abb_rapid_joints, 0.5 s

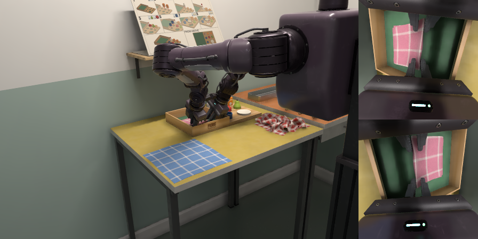R joints 89 13 -118 76 -39 -18 60, 632 1 28, 51 17 -84, 86 0 52, 13. L joints 86 29 -112 84 -38 -19 47, 632 89 27, 50 -18 -85, -86 0 -51, 13. Torso joints 699. Base. Camera -454 793 539, 81 -47 -35, -52 -85 -6
T_ROB_R: MoveAbsJ [89.0,12.9,-117.8,76.4,-39.4,-18.3,59.8], vmax, fine, tool0;
T_ROB_R: g_MoveTo 13.3;
T_ROB_L: MoveAbsJ [85.9,29.3,-112.4,83.7,-37.9,-19.2,47.1], vmax, fine, tool0;
T_ROB_L: g_MoveTo 13.4;
Set_torso [698.9];
Set_base [0.0,0.0,0.0];

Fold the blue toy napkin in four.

T_ROB_R: MoveAbsJ [89.4,12.7,-116.9,75.6,-41.4,-16.0,60.1], vmax, fine, tool0;
T_ROB_R: g_MoveTo 20.3;
T_ROB_L: MoveAbsJ [86.4,28.6,-111.6,82.9,-40.8,-17.2,48.0], vmax, fine, tool0;
T_ROB_L: g_MoveTo 20.4;
Set_base [0.1,-0.1,0.0];
